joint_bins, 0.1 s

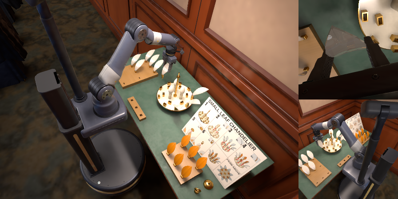R joints -11 50 67 2 70 11, 569 106 161, -12 0 -99, -2 -100 0, 55. Torso joints 559. Base. Camera -55 -752 1096, 31 55 -78, 88 -48 1

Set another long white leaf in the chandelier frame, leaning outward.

137 135 113 127 136 120 70 128 128 128 128
